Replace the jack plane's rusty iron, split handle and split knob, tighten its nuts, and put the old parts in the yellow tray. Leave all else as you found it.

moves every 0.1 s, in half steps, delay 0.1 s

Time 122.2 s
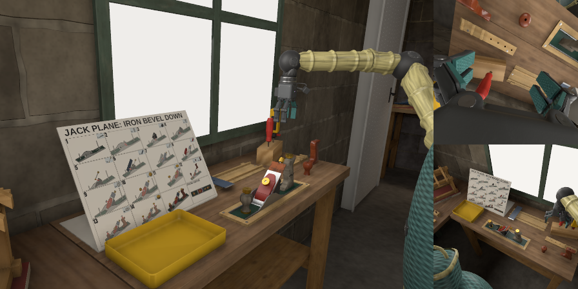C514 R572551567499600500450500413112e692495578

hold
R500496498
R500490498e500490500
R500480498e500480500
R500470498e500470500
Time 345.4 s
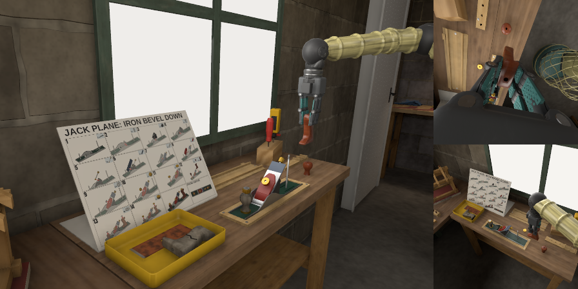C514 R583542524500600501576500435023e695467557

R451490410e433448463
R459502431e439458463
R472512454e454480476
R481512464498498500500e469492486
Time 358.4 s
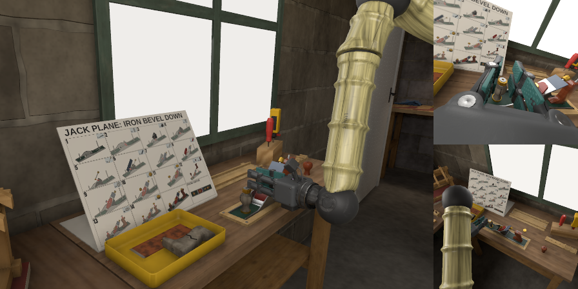C514 R531571449435505576576500565022e596457444

hold
R500500500
R493504508
R486508519
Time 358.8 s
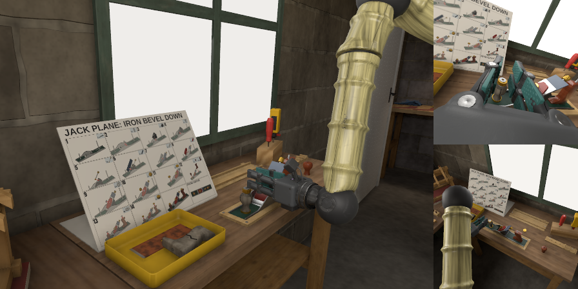C514 R531571450435506576576500565022e595457444

R482512531e496514522
R479514534498500500500
R484516525
R491512511
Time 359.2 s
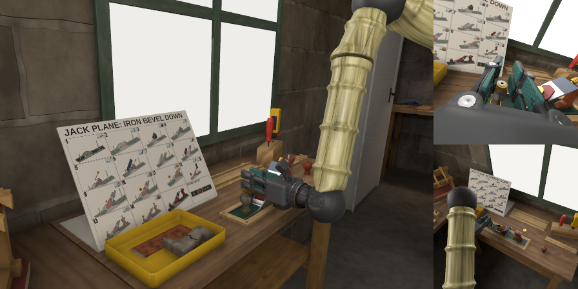C514 R526574456436506576576501564022e595460448

R498510502
R500508500
hold
hold
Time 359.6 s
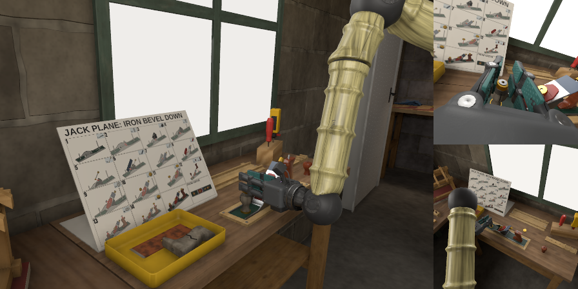C514 R526576457435506576576501565022e594461447

R500502500500498500487
hold
hold
hold
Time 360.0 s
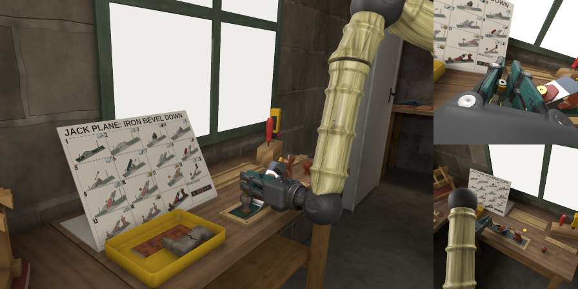C514 R526576457435506576576501565015e594461447

hold
hold
R500494500
R502482502
R509464509500502500500e515468513
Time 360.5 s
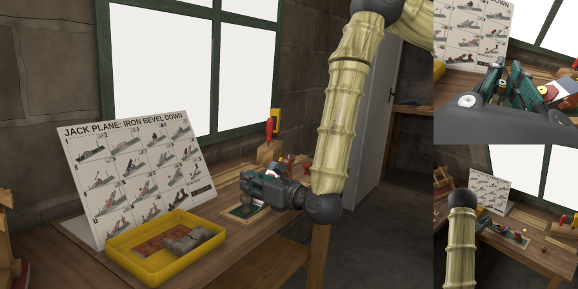C514 R526576457435506576576501565015e594461447

R519450520e522456522
R535444541500504500500e532444533
R549442560e539438541
R560444575500504500500e544436550
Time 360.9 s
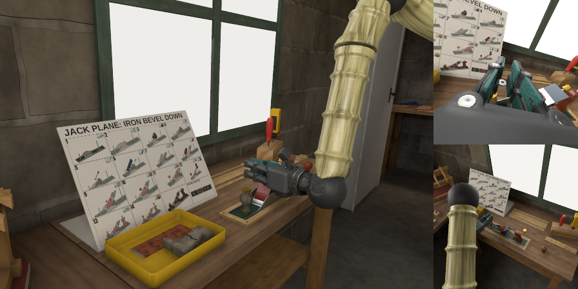C514 R530566462436506577577501564015e599452452

R568448584502506500500e546440554
R574454586502506500500e546448554
R575462588e548454554
R573470588502506502500e544462554
